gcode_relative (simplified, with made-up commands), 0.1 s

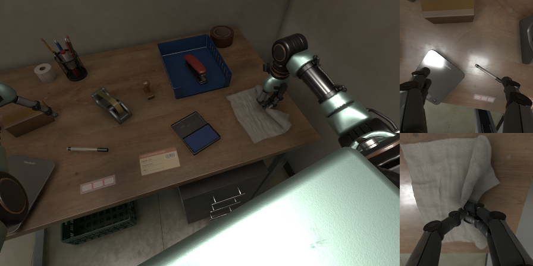R 457 -498 44, 0 0 -100, -13 -99 0, 0, tips 0 -8 146, 12 5 147, -12 5 148. L 657 237 160, 0 0 -100, 0 -100 0, 126, tips 0 75 145, 12 -74 147, -12 -74 147. Camera 117 -35 647, 48 -26 -84, -47 -88 0

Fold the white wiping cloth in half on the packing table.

T1 G91 G1 X0.9 Y7.3 Z-3.5
